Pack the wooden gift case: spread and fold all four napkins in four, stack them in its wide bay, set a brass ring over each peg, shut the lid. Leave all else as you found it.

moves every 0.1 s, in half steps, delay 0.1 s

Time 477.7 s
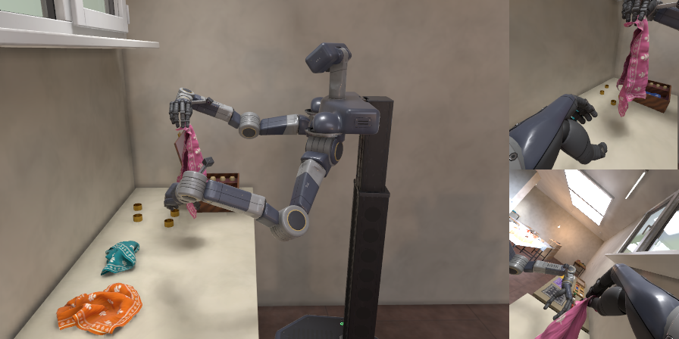C517 R442565597511573432512431428000t513541625i522549625m506551626r487547622l472549609e496578670 L446619547523575562583518447050t515486624i521421625m504421625r488420621l472418609e525619509

R540504503504480500500 L491494530500518500500
R536504503503482501500 L490494537498520501500
R533502503503484501500 L490496544498520501500
R530500502503486501500 L488496550500520500500
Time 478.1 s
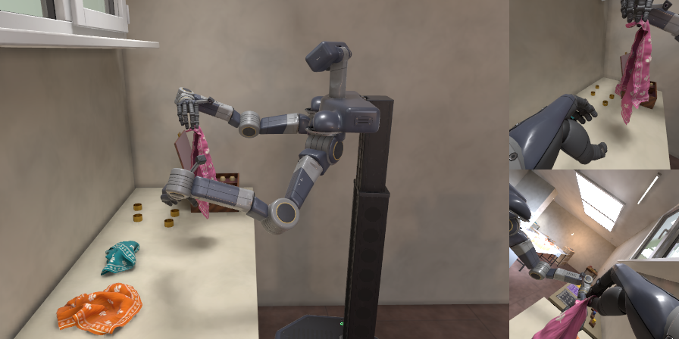C517 R449566597519574436521433429000t513541625i522549625m506552626r487547622l472549609e496577670 L444618553531576558575517437050t515486624i521421625m504421625r488420621l472418609e518615512

R528500501503486501500 L490494553500522500500
R525502500503488501500 L491494555500522500500
R523500501503490501500 L490494558500520500500
R518500504503492501500 L492494552500518500500
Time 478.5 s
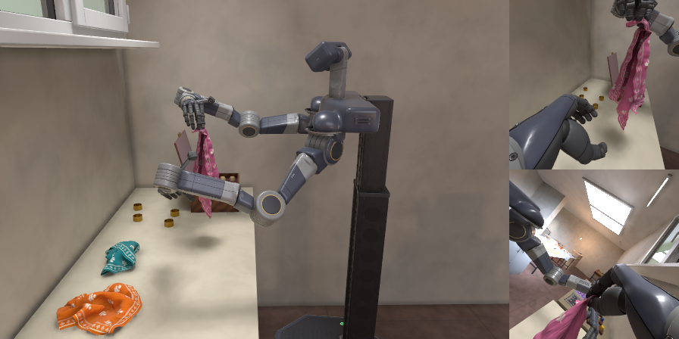C517 R454566597524576440528435429000t513541625i521549625m506552626r487547622l472549609e496577668 L441617566541575551563517424050t515486624i521421625m504421625r488420621l472418609e508610518

R515500503503494501500 L493496547500514500500
R512500501501496502500 L494496535500510500500
L497496524500508500500
R505498502500498500500
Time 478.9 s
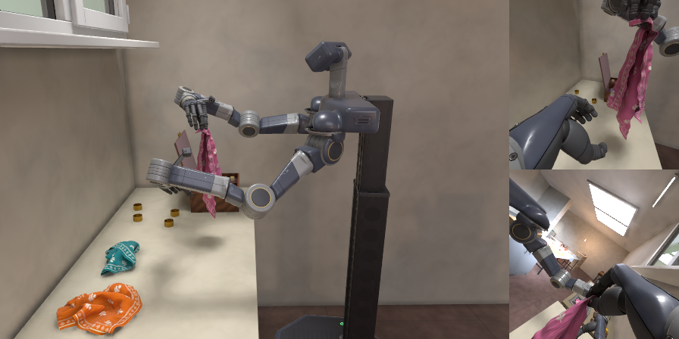C517 R455566597525577441530436430000t513541625i521549625m506552626r487547622l472549609e496576668 L440617572545575548557517420050t515486624i521421625m504421625r488420621l472418609e503608523

L503498505
hold
hold
L504500503
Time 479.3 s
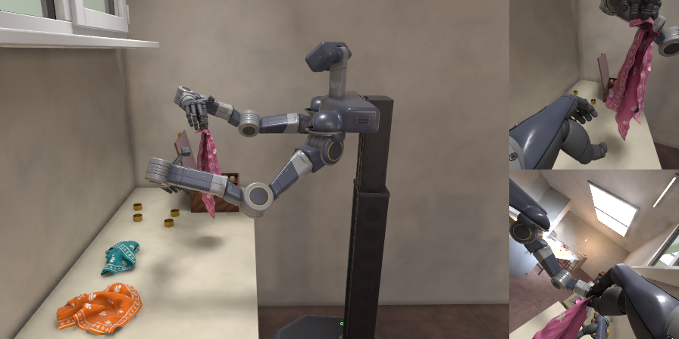C517 R455566597526577441531436430000t513541625i521549625m506552626r487547622l472549609e496576667 L440617573545575548557517420050t515486624i521421625m504421625r488420621l472418609e503607523

hold
hold
hold
hold
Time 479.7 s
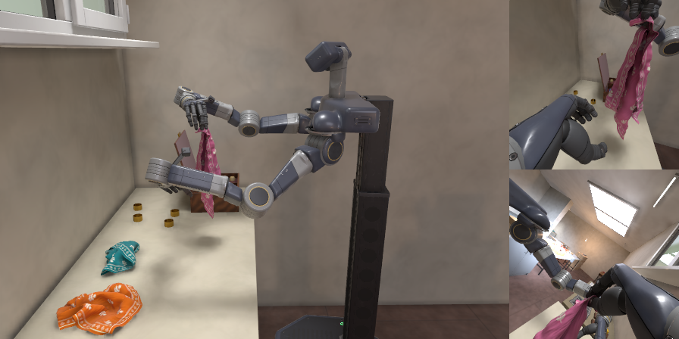C517 R455566597526577441531436430000t513541625i521549625m506552626r487547622l472549609e496576667 L440617573545575548557517420050t515486624i521421625m504421625r488420621l472418609e503608523

hold
R506500503
hold
hold
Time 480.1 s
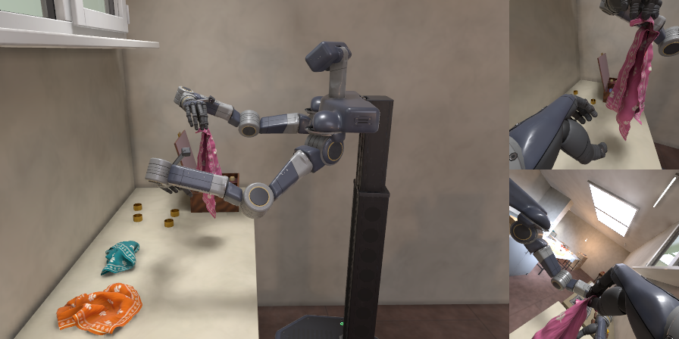C517 R455566597526577441531436430000t513541625i521549625m506552626r487547622l472549609e496576668 L440617573545575548557517420050t515486624i521421625m504421625r488420621l472418609e503608523

hold
hold
hold
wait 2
L508498502498498501500t500497500i500502500m500502500r500502500l500503500
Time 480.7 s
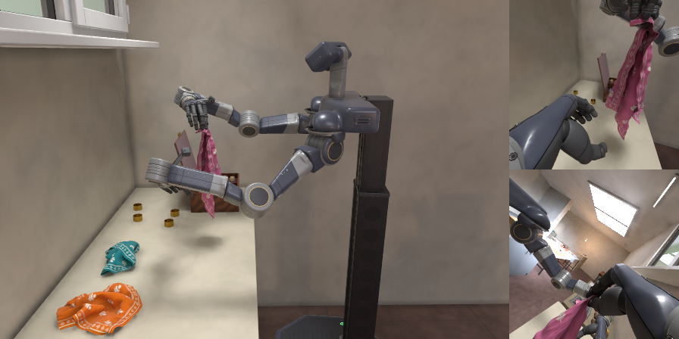C517 R455566597526577441531436430000t513541625i521549625m506552626r487547622l472549609e496576668 L440617573545575548557517420050t515486624i521421625m504421625r488420621l472418609e503608523

L514500504498494501500t500494500i500505500m500505500r500505500l500506500e513512486
L519502506500490500500
L524502507500486500500t500500501i500500501m500499500r500504500
L530502509501484502500t501491499i500505500m500502500
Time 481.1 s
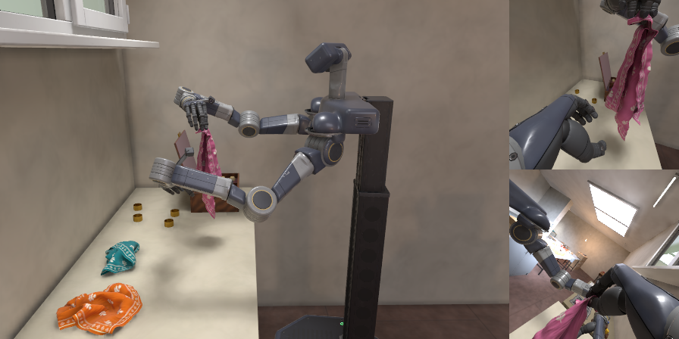C517 R455567597526577441530436430000t513541625i521549625m506552626r487547622l472549609e496576667 L442617573542576550561517423041t515481624i521425625m504425625r488424621l472423609e508613519

L533504512500482500500t500499500i500502500
L533504514500482500500t501491499i500506499m500504500
L531506515500482500500t500502500i500499500m500501500
L532506517500480500500i500499500
